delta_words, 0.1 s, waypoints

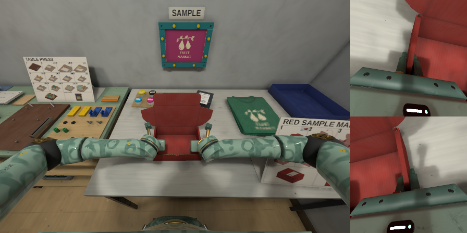R 124 547 314, 0 83 56, 100 -1 0, 9. L -106 549 321, -5 83 56, 100 6 0, 13. Base. Head 0 47. Camera 1375, 0 73 69, 100 0 0

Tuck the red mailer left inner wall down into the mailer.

R up 1 away 2 tipaway 1 open 17 L down 12 near 4 tipaway 2 tipleft 1 open 13 B500500500 E496498
